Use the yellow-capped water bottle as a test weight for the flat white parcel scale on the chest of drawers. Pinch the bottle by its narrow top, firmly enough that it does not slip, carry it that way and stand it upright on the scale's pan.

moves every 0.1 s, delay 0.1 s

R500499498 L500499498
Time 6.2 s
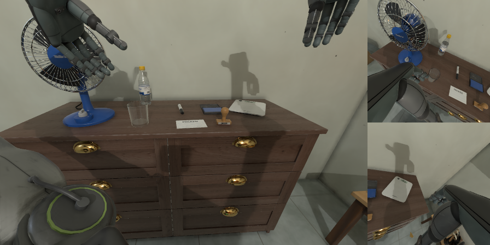C525 R587492360500600500567500574114t518487647i525624648m505625649r485625645l467623622e574498280 L457503349565573518563461433114t518513647i525376648m505376649r485375645l467377622e374505311

R500498498 L500498498
R500495498e498495500 L500495498e501497504
R500491498e499492501 L500490499e501492504
R500485498e500487501 L501484499e501487505
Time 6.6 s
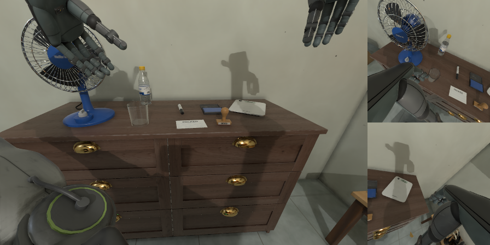C525 R586492360500600500567500575114t518487647i525624648m505625649r485625645l467623622e574498280 L457503349565573518563460433114t518513647i525376648m505376649r485375645l467377622e374506310

R500481498e500482501 L501480499e501483505
R500476498e498476500 L501475498e501478504
R500472498e497471498 L500471498e500474501
R500499498e506505507 L500499498e502504523
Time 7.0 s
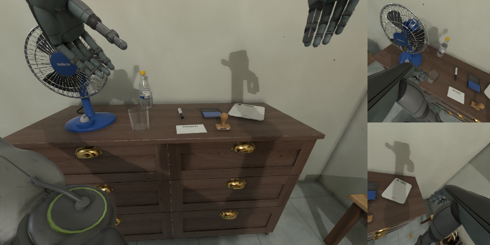C525 R586492360500600500567500574114t518487647i525624648m505625649r485625645l467623622e574499280 L457503349565573518563460433114t518513647i525376648m505376649r485375645l467377622e374506310

Re498509501 Le501512506
hold
hold
R499495493
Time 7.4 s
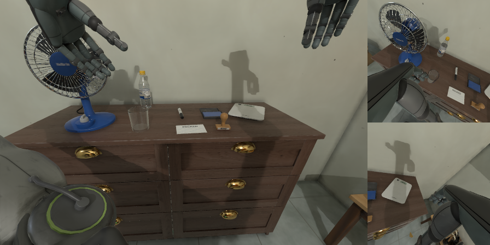C525 R586493360500600499567501575114t518487647i525624648m505625649r485625645l467623622e574498280 L457503349565574517563460433114t518513647i525376648m505375649r485375645l467377622e373505311

R500498496
R501500499 L501498500
R500497500e498495500 L501495500e501497504
R500490498e498491500 L500490498e501492504
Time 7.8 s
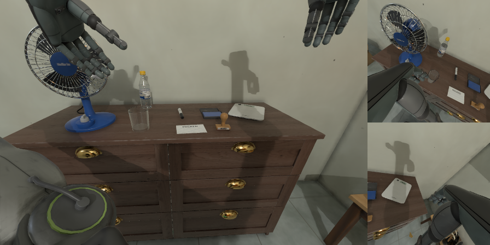C525 R587492360500600500567500574114t518487647i525624648m505625649r485625645l467623622e574498280 L457503349565574518563460433114t518513647i525376648m505376649r485375645l467377622e374505310

R500484497e499486500 L500485497e501488505
R500480497e499481500 L500480498e501483506
R500477498e498476500 L501475499e501478504
R500472498e496470498 L501471499e501473500
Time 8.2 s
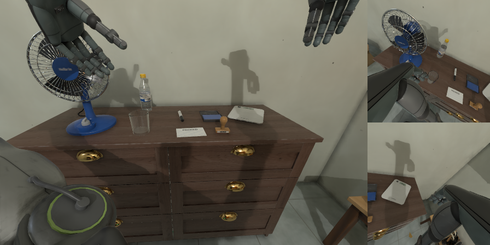C525 R586492360500600500567500574114t518487647i525624648m505625649r485625645l467623622e574499280 L457503349565573518563460433114t518513647i525376648m505376649r485375645l467377622e374506310

R500499498e506505507 L500499498e501504522
Re499509500 Le500512506
hold
hold
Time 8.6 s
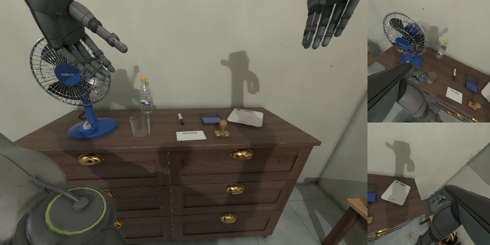C525 R587493360500600500567500575114t518487647i525624648m505625649r485625645l467623622e575499281 L457504349565573518562460433114t518513647i525376648m505375649r485375645l467377622e374506313

R499495493
R500498496
hold
L501499500i501500500r500512501l500503502
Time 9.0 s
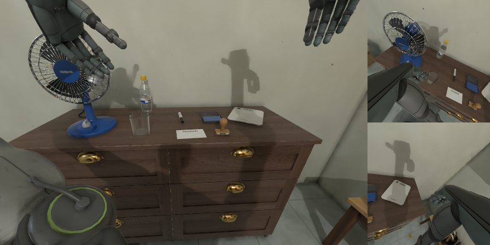C525 R587491360500600500567500574114t518487647i525624648m505625649r485625645l467623622e574498280 L457503349565573518563460433114t518513647i525376648m505375649r485375645l467377622e374505310

Li502500500m501500500r500549492l502526508
Li503500500m502500500r502570465l507563495
R500499497 Lm503500500r503559437l509572461
Lm502500500r503528449l506546446
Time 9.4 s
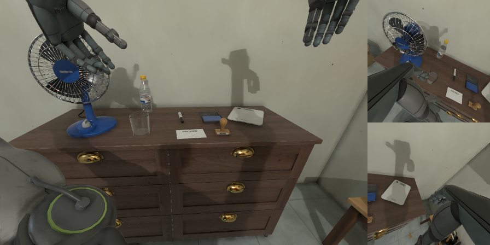C525 R587491360500600500567500574114t518487647i525624648m505625649r485625645l467623622e574497280 L457502349565573518563460433114t518513647i528376649m506376649r486439623l471426626e374505310

Ll501513458
Ll499498481
Lr500500497l500498494
R504498499502500500500 Lr500499495l501499497
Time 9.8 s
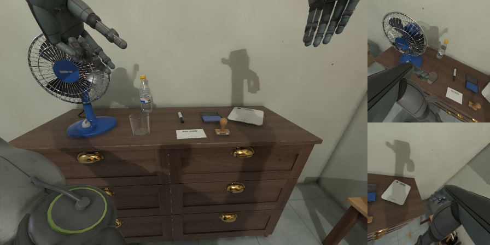C525 R587491360500600500567500574114t518487647i525624648m505625649r485625645l467623622e574498280 L457503349565573518563460433114t518513647i528376648m508376649r488454584l474454573e374505310

R511495501504500500500
R522491505509499499500
R534487507513499499500
R544484509517499498500
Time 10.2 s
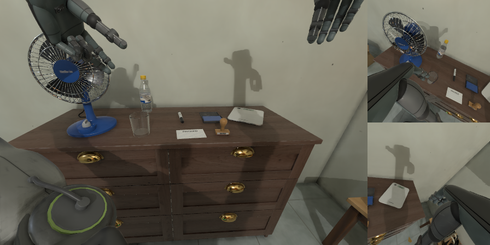C525 R591490362501600506566495575114t518487647i525624648m505625649r485625645l467623622e577498280 L457503349566573518562460433114t518513647i528376648m508376649r488453579l475453571e374505310

R551481508519499497500
R550481506520499496500
R545482503518500496500
R536486500514500497500
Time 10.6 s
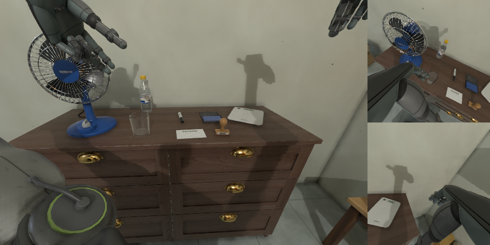C525 R608483366504596527565477573114t518487647i525624648m505625649r485625645l467623622e589504280 L457502349566573518562460433114t518513647i528376648m508376649r488453579l475453571e373505310

R526489499511500498500
R516493498507500498500
hold
hold
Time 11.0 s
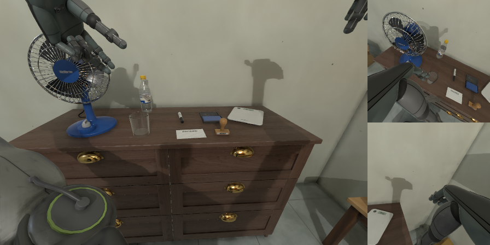C525 R616480367507592539564466569114t518487647i525624648m505625649r485625645l467623622e597509279 L457502349566573518562460433114t518513647i528376648m508376649r488453579l475453571e373505310

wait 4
R500498497
hold
hold
hold
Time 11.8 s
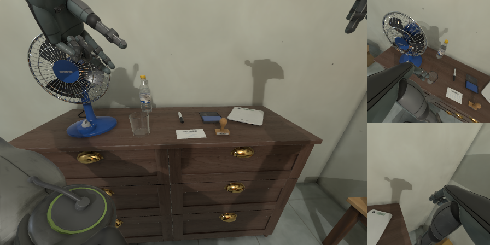C525 R617480367507592539564466569114t518487647i525624648m505625649r485625645l467623622e598509279 L457502349565573518563460433114t518513647i528376648m508376649r488453579l475453571e373505310

hold
R500498498 L500498498
R500495498e499495500 L500495498e501497503
R500490498e499490500 L500490498e501492504
R500484498e499485501 L500484498e501486505
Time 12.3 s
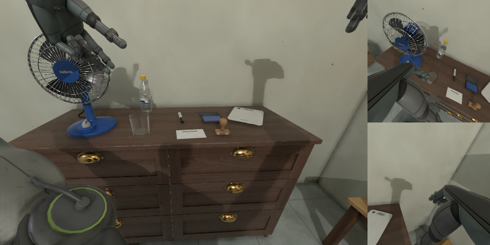C525 R617479366507592539564466569114t518487647i525624648m505625649r485625645l467623622e598509278 L457502349565573518563460433114t518513647i528376648m508376649r488453579l475453571e373505310

R500479498e500480501 L501479498e501481505
R500475498e499475500 L501474499e501476503
R500470498e497470499 L501470499e501471497
R500467498e495466498 L500467498e501468492
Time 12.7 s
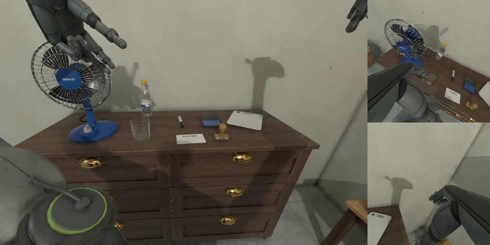C525 R617479366507592539564466569114t518487647i525624648m505625649r485625645l467623622e598510278 L457502349565573518563460433114t518513647i528376648m508376649r488453579l475453571e373506310

R500469498e496468498 L500469498e501470495
R500472497e498472500 L500471498e501473500
R500474498e499475501 L500473499e501475504
R500473499e499474501 L500473499e500475503
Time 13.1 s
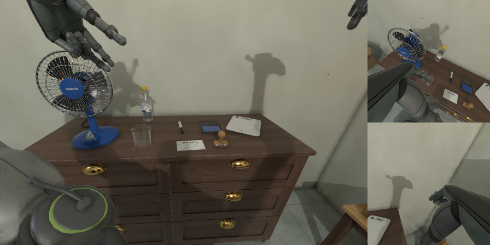C525 R617478366507592539564466569114t518487647i525624648m505625649r485625645l467623622e597508278 L457501349565574518563460433114t518513647i528376648m508376649r488453579l475453571e374504307

R500474498e499475501 L500474498e500476505
R499473497e499474500 L500473498e500475503
R500474497e499475501 L500474498e501476504
R500474498e499475501 L500474498e501476504
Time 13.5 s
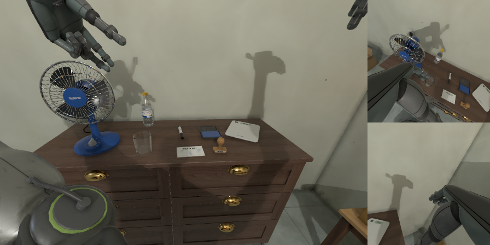C525 R617478366507592539564466569114t518487647i525624648m505625649r485625645l467623622e597508278 L457501349565574518563460433114t518513647i528376648m508376649r488453579l475453571e374504307

R500473498e498473500 L500473498e501475503
R500473498e499474500 L500473498e501475503
R500474498e499474501 L500473498e501475504
R500473498e499474501 L501473498e501474503
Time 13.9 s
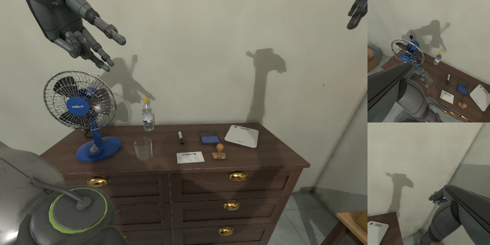C525 R617478366507592539564466569114t518487647i525624648m505625649r485625645l467623622e597508278 L456501349565574518563460433114t518513647i528376648m508376649r488453579l475453571e374504307

R500474498e499475501 L501474498e501475505
R500473498e499473500 L501473498e501475504
R500473498e499473500 L500472498e501475504
R500472498e499472500 L500471498e501474503
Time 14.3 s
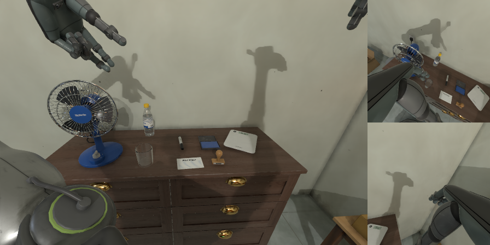C525 R617478366507592539564466569114t518487647i525624648m505625649r485625645l467623622e597508278 L457501349565574518563460433114t518513647i528376648m508376649r488453579l475453571e374504307

R500473498e499473501 L500472498e501474505
R500472497e499473500 L500472498e501474504
R500472498e499473500 L500472499e501474503
R500473498e498473500 L500472499e501474503
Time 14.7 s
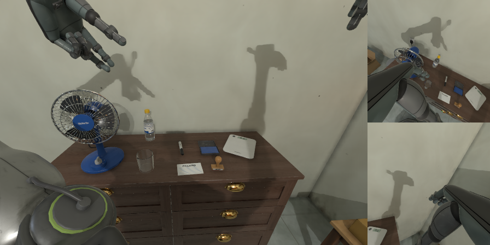C525 R617478366507592539564466569114t518487647i525624648m505625649r485625645l467623622e597509278 L457501349565574518563460433114t518513647i528376648m508376649r488453579l475453571e374504307

R500473498e498473500 L500473498e501475503
R500474497e499474500 L500474498e500476504
R500475497e499475501 L500475498e500477505
R500476497e500477501 L500476498e500478507
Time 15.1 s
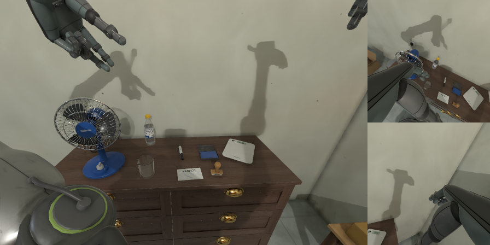C525 R617478366507592539564466569114t518487647i525624648m505625649r485625645l467623622e597508278 L457501349565574518563460433114t518513647i528376648m508376649r488453579l475453571e374504307

R500480498e502481503 L501479498e500482513
R500484498e502486503 L501484498e500486515
R500490498e501491502 L501489498e500492512
hold
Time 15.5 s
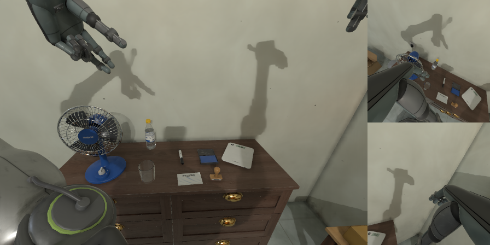C525 R617479366507592539564466569114t518487647i525624648m505625649r485625645l467623622e598510278 L457502349566573518563460433114t518513647i528376648m508376649r488453579l475453571e373505309

L500497498
hold
hold
R500498498
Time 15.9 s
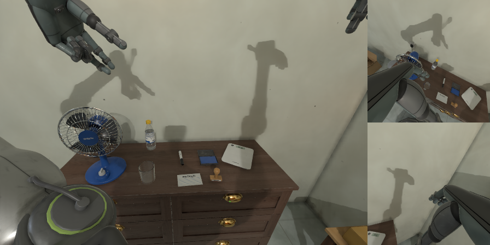C525 R617480366507592539564466569114t518487647i525624648m505625649r485625645l467623622e598510278 L457503349566573518563460433114t518513647i528376648m508376649r488453579l475453571e373505310

R500496498 L500495498e501497503
R500491498e498491500 L500491498e501493503
R500485498e498485500 L500485498e501487503
R500480497e498480500 L500481497e501482504
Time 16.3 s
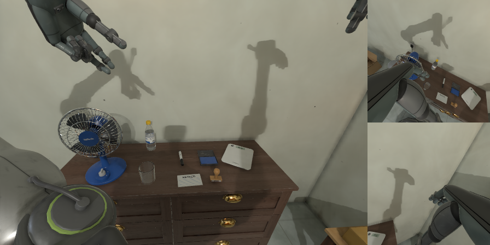C525 R617480366507592539564466569114t518487647i525624648m505625649r485625645l467623622e598510278 L457503349565573518563460433114t518513647i528376648m508376649r488453579l475453571e373506310

R500475497e498476500 L500475497e501477502
R500471497e497471499 L501471498e501472499
R500467498e495465498 L501466498e502467493
R500467498e496466498 L501467498e501468495
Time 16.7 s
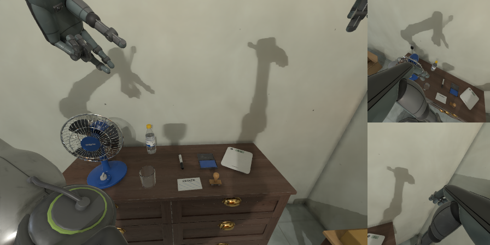C525 R617479366507592539564466569114t518487647i525624648m505625649r485625645l467623622e598510278 L457502349565574518563460433114t518513647i528376648m508376649r488453579l475453571e373506309

R500470497e497470499 L500469498e501472500
R500473497e499473500 L500472498e501475504
R500474498e499474500 L500473499e501475504
R500475499e499474501 L500474498e500476505
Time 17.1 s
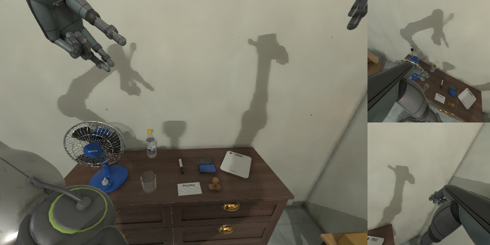C525 R617478366507592539564466569114t518487647i525624648m505625649r485625645l467623622e597508278 L457501349565574518563460433114t518513647i528376648m508376649r488453579l475453571e374504307

R500473498e498473500 L500473498e501475504
R500472497e498472500 L500472497e501474502
R500472497e498472500 L500472497e501474502
R500473497e499474501 L500473497e501475505
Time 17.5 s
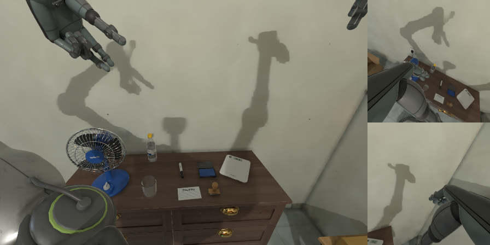C525 R617478366507592539564466569114t518487647i525624648m505625649r485625645l467623622e597508277 L457501349565574518563460433114t518513647i528376648m508376649r488453579l475453571e374504306

R500473497e499473501 L500473498e501475505
R500474498e499474501 L501474499e501475505
R500475498e499474501 L500474499e501476505
R500473497e498473500 L500473498e501475503
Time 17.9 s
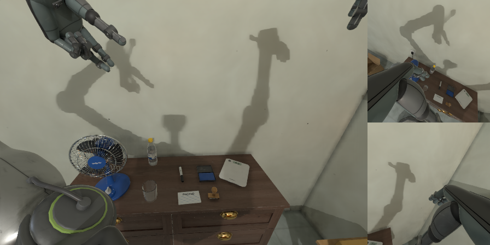C525 R617478366507592539564466569114t518487647i525624648m505625649r485625645l467623622e597508277 L457501349565574518563460433114t518513647i528376648m508376649r488453579l475453571e374504307

R500473497e499474500 L500473497e501475504
R500472497e498473500 L500472497e501474503
R500473497e498473500 L500473497e501474504
R500473497e498473500 L500473498e501475503
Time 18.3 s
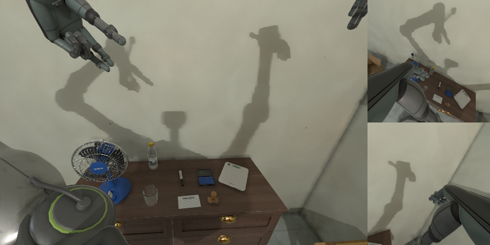C525 R617478366507592539564466569114t518487647i525624648m505625649r485625645l467623622e597508277 L457501349565574518563460433114t518513647i528376648m508376649r488453579l475453571e374504306

R500475498e499475501 L501475498e501477505
R500474498e499474501 L501474498e501476505
R500474497e499474501 L501473498e501475505
R500473497e499473500 L500472498e501474504
